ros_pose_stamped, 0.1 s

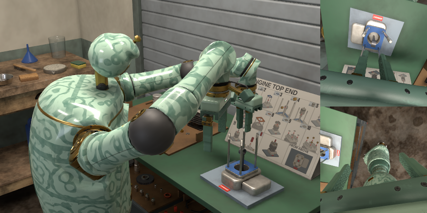R 400 -231 346, 0 0 -100, -44 -90 0, 110. L 544 70 229, 0 0 -100, -55 83 0, 25. Base. Camera 242 -1201 833, 2 93 -38, 100 -3 -3
right_pose: {position: {x: 0.4001, y: -0.2311, z: 0.3456}, orientation: {x: 0.974, y: -0.226, z: 0.000, w: 0.001}}
right_gripper: {position: 0.1100}
left_pose: {position: {x: 0.5441, y: 0.0699, z: 0.2288}, orientation: {x: 0.288, y: -0.958, z: 0.001, w: 0.001}}
left_gripper: {position: 0.0251}
base: {forward: 0.0000, left: 0.0000, turn_left: 0.000}

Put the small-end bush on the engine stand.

right_pose: {position: {x: 0.3996, y: -0.2309, z: 0.3457}, orientation: {x: 0.974, y: -0.226, z: 0.000, w: 0.001}}
left_pose: {position: {x: 0.5437, y: 0.0709, z: 0.2342}, orientation: {x: 0.292, y: -0.957, z: 0.001, w: 0.002}}
left_gripper: {position: 0.0191}
base: {forward: 0.0001, left: -0.0001, turn_left: 0.000}
